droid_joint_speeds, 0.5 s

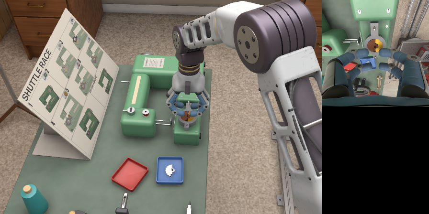R joints 59 42 90 7 58 116, 602 -484 113, 0 19 -98, -100 -1 0, 19, tips 19 -21 130, 18 15 130, -18 15 130, -18 -15 130. Torso joints 410. Base. Camera 550 275 999, 11 -65 -75, -99 -12 -4

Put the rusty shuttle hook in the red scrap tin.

[-0.01, -0.02, 0.04, 0.01, -0.01, 0.00, 0.89, -0.001, 0.008, 0.003, 0.000, 0.010, 0.004, 0.000, 0.010, 0.004, 0.000, -0.010, 0.004, 0.000, 0.000, 0.000, 0.000]
